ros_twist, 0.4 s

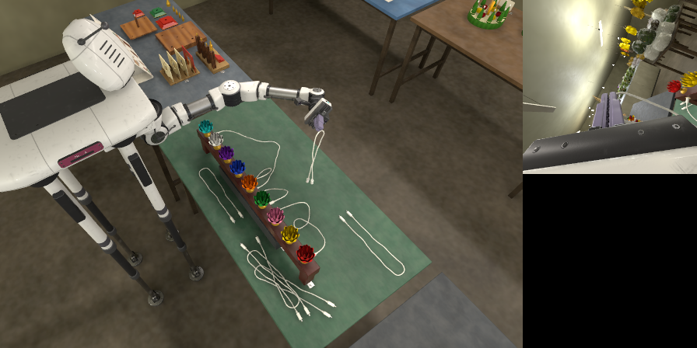R 722 -460 1267, -61 -75 25, -57 19 -80, 2. Base. Camera 53 -1069 2248, 32 47 -82, 81 -58 -2

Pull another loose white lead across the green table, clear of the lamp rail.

twist: {linear: {x: 0.037, y: -0.071, z: -0.071}, angular: {x: 0.02, y: 0.27, z: 0.05}}
gripper: {position: 0.000}
cmd_vel: {linear: {x: 0.000, y: 0.000}, angular: {z: 0.000}}
